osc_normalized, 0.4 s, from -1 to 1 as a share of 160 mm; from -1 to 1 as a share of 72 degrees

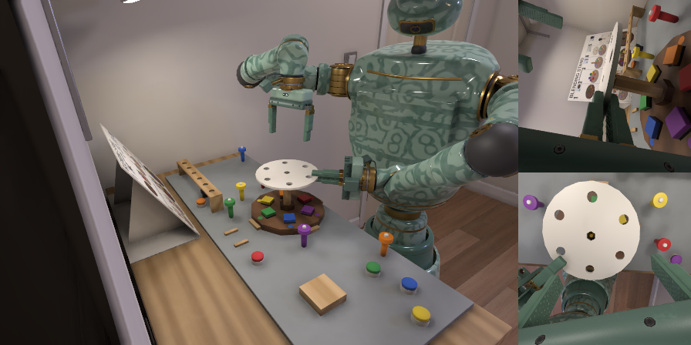R 402 -191 255, 10 1 -100, 9 -100 0, 110. L 394 -98 147, 53 -85 0, -1 -1 -100, 6. Base. Camera 1019 376 550, -59 -67 -45, -73 68 -5

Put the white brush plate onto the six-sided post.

[0.000, 0.000, 0.000, 0.000, 0.000, 0.000, -0.99, 0.002, -0.001, -0.038, 0.000, 0.000, 0.000, 1.00, 0.000, 0.000, 0.000]
